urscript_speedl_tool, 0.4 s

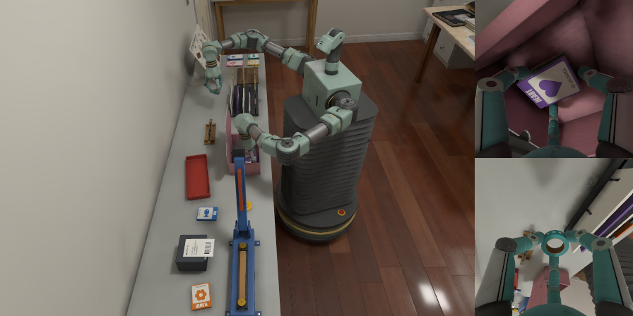R -195 1014 1627, 4 99 -12, 99 -5 -9, 39, tips 0 -25 146, 25 15 146, -24 14 146. L -31 1147 1178, 0 100 0, -100 0 3, 87, tips 0 51 147, 45 -26 146, -44 -26 147. Base. Camera 1175, -5 69 72, 100 7 0

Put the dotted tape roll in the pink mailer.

speedl(in_tool([-0.020, 0.018, 0.004, 0.00, 0.02, 0.02]), a=5) # right
rq_move(212) # right
set_thumb([0.000, 0.000, 0.000]) # right
set_index([0.000, 0.000, 0.000]) # right
set_middle([0.000, 0.000, 0.000]) # right
speedl(in_tool([0.001, -0.003, -0.019, 0.00, 0.00, 0.00]), a=5) # left
rq_move(98) # left
set_thumb([0.000, 0.000, 0.000]) # left
set_index([0.000, 0.000, 0.000]) # left
set_middle([0.000, 0.000, 0.000]) # left
set_base([0.000, 0.000, 0.000])
